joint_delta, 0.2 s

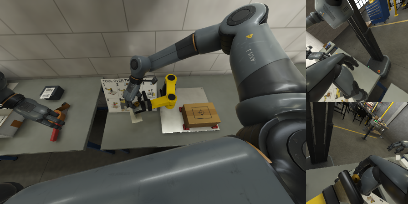R joints 95 43 -113 92 -37 50 92, 431 12 327, 1 -12 -99, -56 82 -11, 23, tips 16 25 124, 25 66 125, 6 63 124, -13 42 57. L joints 44 99 -59 100 134 -86 -114, 396 422 353, -2 -1 -100, 51 86 -2, 77, tips 17 0 124, 28 -93 125, 6 -93 125, -13 -41 66. Torso joints 825. Base. Head -13 58. Camera 117 -15 826, 52 -12 -85, -22 -98 0

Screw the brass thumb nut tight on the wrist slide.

R492464514450499585412503t500498500i500502500m500503500r500500499 L500499500499500500500499t500500500i500499500m500500500r500500499 B500500500
